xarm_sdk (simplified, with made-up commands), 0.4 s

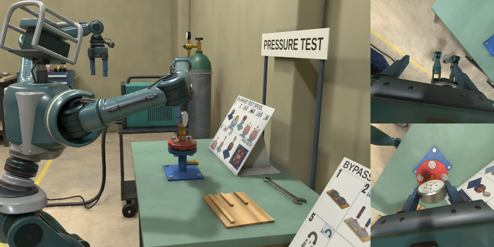R 481 -215 223, 1 0 -100, 89 46 1, 62. L 390 284 378, 0 0 -100, 0 -100 0, 110. Base. Camera -413 -1280 499, 64 74 -21, 76 -65 0
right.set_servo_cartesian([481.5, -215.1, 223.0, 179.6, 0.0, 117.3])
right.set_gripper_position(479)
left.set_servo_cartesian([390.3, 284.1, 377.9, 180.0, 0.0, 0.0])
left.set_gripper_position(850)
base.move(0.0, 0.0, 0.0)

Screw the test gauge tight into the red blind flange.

right.set_servo_cartesian([481.3, -215.2, 223.1, 179.8, -0.6, 69.8])
right.set_gripper_position(413)
left.set_servo_cartesian([390.5, 283.9, 377.9, 180.0, 0.0, 0.1])
base.move(-0.1, -0.1, 0.0)
